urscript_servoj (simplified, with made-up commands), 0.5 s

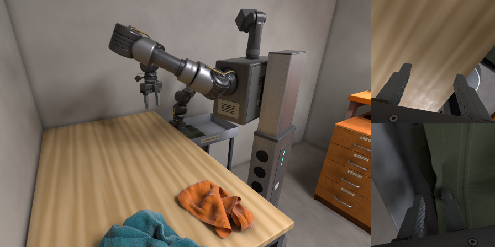R joints 80 -12 -117 69 -50 -3 8, 494 115 675, 6 23 -97, -26 -94 -23, 25. L joints 133 50 -121 129 -75 23 -11, 414 333 981, 0 -1 -100, 7 -100 1, 61. Torso joints 648. Base. Camera -457 951 1320, 65 -65 -39, -70 -71 0
right: servoj([1.3968, -0.2098, -2.0350, 1.2075, -0.8776, -0.0461, 0.1473])
right: rq_move(198)
left: servoj([2.3137, 0.8658, -2.1092, 2.2451, -1.3159, 0.3934, -0.1954])
left: rq_move(113)
set_torso([0.648])
set_base([0.000, 0.000, 0.0000])

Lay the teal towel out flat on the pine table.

right: servoj([1.5299, -0.1414, -1.9565, 1.3548, -1.0052, 0.0061, 0.2169])
right: rq_move(191)
set_base([0.000, 0.000, 0.0002])
